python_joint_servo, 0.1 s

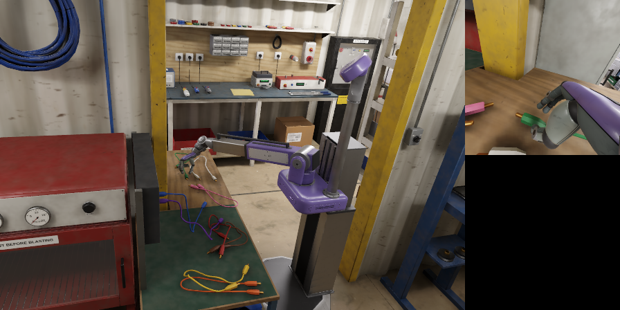R joints 51 79 231 52 -75 -54, 623 -436 37, 11 48 -87, 99 -2 12, 32, tips 15 24 122, 24 71 123, 6 71 122, -9 31 78, -18 32 70. Torso joints 703. Base. Camera 954 1485 1157, -28 -85 -45, -96 28 8
arm.servo_j([0.889, 1.386, 0.231, 0.915, -1.308, -0.945])
arm.gripper.move(0.032)
arm.move_thumb(0.015, 0.024, 0.122)
arm.move_index(0.024, 0.071, 0.123)
arm.move_middle(0.006, 0.071, 0.122)
arm.move_ring(-0.009, 0.031, 0.078)
arm.move_little(-0.018, 0.032, 0.070)
torso.move(0.703)
base.move(0.000, 0.000, 0.000)

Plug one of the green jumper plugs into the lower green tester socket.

arm.servo_j([0.884, 1.364, 0.231, 0.919, -1.299, -0.965])
arm.move_ring(-0.009, 0.031, 0.077)
arm.move_little(-0.018, 0.033, 0.070)
